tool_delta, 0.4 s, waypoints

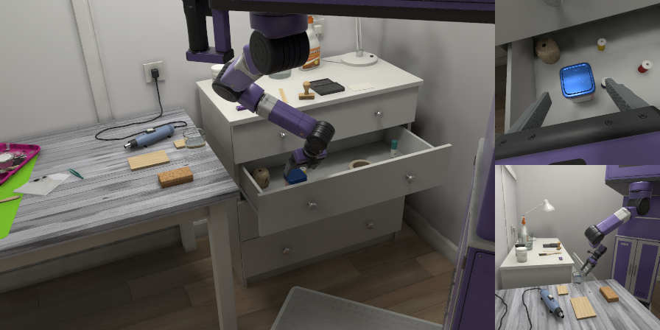R 144 967 1604, -21 81 55, 93 0 36, 100. Camera 1133, -3 51 86, 100 6 0

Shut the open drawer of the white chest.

R442500439500498500500
